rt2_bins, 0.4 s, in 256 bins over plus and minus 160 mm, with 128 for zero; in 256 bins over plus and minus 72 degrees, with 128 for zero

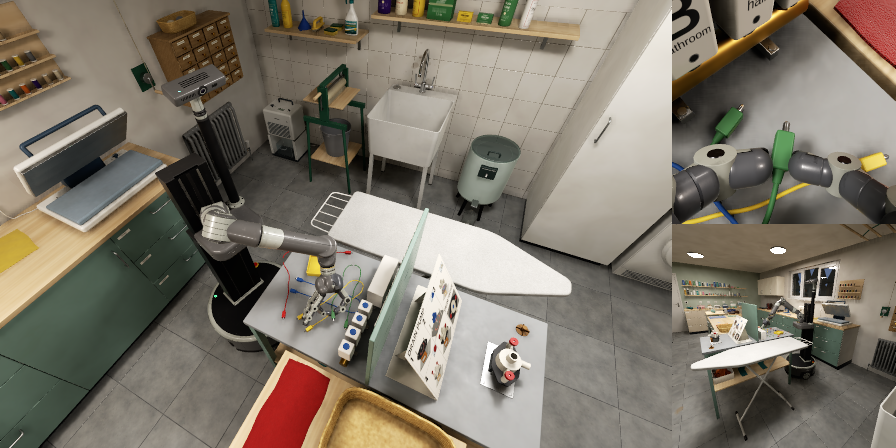R 726 60 939, 47 -42 -77, -50 -85 16, 10, tips 0 -20 158, 30 115 165, 0 13 160, -30 108 169. Base. Camera 1153 -302 2134, -47 46 -75, 73 68 -4

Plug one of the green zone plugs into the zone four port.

0 117 182 131 115 142 171 255 128 133 126 128 119 134 128 121 124 128 120 133 128 128 128
